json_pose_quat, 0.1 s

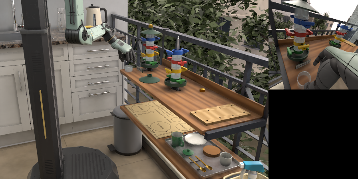R 406 283 79, 24 26 -93, 75 -66 1, 44, tips 20 13 149, 19 99 150, 8 52 90, -13 48 80. Base. Camera 78 -1511 570, 19 91 -36, 98 -20 1
{"arm": {"position": [0.406, 0.283, 0.079], "rotation": [0.070, -0.896, -0.406, -0.168], "gripper": 0.044, "thumb": [0.020, 0.013, 0.149], "index": [0.019, 0.099, 0.150], "middle": [0.008, 0.052, 0.090], "ring": [-0.013, 0.048, 0.080]}, "base": [0.000, 0.000, 0.000]}

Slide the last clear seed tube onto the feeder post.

{"arm": {"position": [0.392, 0.297, 0.069], "rotation": [0.080, -0.888, -0.419, -0.171], "index": [0.020, 0.099, 0.150], "ring": [-0.013, 0.048, 0.079]}}
